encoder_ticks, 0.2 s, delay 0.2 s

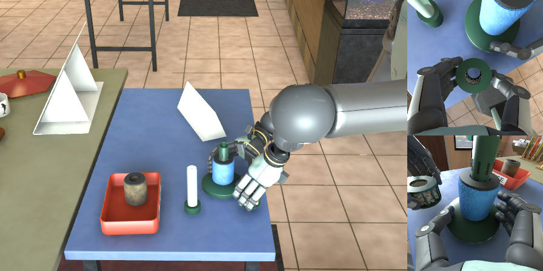R joints 3 21 -18 103 -43 -10 100, 541 1 38, 51 81 -30, 86 -47 19, 81, tips 0 -50 145, 23 49 147, 0 49 147, -23 49 147. L joints 99 32 -121 126 -52 -29 -121, 464 89 45, 35 -18 -92, -45 -89 0, 55, tips 0 35 144, 23 -31 146, 0 -38 147, -23 -34 146. Torso joints 697. Base. Camera 428 1065 822, 14 -84 -52, -99 -16 0
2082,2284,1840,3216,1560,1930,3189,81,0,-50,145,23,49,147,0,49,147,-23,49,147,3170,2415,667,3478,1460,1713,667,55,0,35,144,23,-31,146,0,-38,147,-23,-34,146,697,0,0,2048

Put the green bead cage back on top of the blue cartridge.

2081,2284,1836,3208,1561,1926,3183,84,0,-52,144,23,49,147,0,49,147,-23,47,147,3289,2416,731,3510,1387,1846,725,40,0,23,142,23,-27,146,0,-24,145,-23,-25,145,697,0,0,2048
